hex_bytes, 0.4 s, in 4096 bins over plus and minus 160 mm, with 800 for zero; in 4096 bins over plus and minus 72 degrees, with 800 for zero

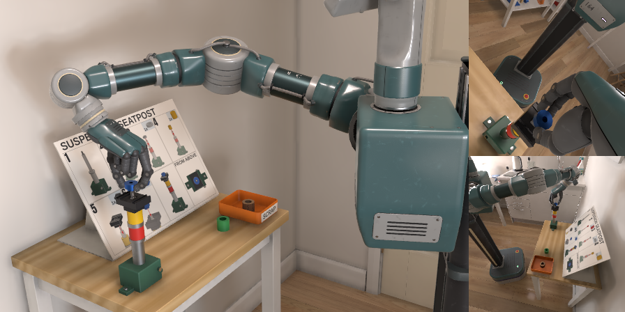R -224 475 1105, -1 100 1, 97 1 -26, 20, tips 15 29 124, 24 63 125, 6 64 125, -10 42 56, -22 41 51. Base. Camera 1469, -1 36 93, 100 3 0

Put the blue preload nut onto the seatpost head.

8037FE861800800800F2B8008008007F77F17F580280C808800800800800800800800800800
